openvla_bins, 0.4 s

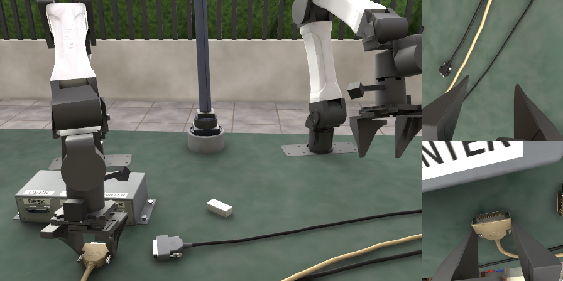R -193 187 695, -2 99 16, 100 3 -8, 54. L 325 22 789, 3 100 -1, -54 3 84, 75. Camera 460, -1 -92 -40

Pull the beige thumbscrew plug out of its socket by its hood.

128 129 128 128 128 128 255 128 128 128 128 128 128 255
